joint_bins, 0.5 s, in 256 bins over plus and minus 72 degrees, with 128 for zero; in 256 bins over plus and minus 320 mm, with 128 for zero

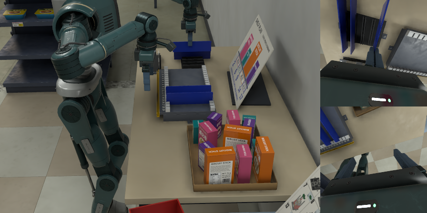R joints 99 84 -86 131 -81 99 -132, 314 -328 1112, 0 0 -100, 0 -100 0, 110. L joints 80 63 -90 102 83 -83 44, 448 324 982, 0 1 -100, 8 -100 -1, 2. Torso joints 484. Base. Camera 477 -1659 1797, -8 86 -51, 100 8 -3

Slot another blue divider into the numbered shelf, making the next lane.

129 128 128 128 129 129 128 255 130 97 126 135 125 124 166 0 127 128 128 128
